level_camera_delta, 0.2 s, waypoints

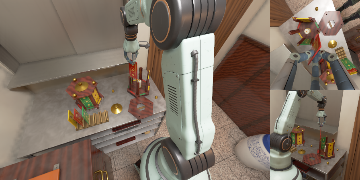R -17 415 558, 3 100 2, -65 3 -75, 0, tips 0 -11 147, 6 4 146, -5 4 146. Base. Head -34 51. Camera 756, 0 78 62, 100 0 0

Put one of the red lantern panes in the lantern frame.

R502509502500499500503t500514492i484489488m517489488 B500500500 E501500
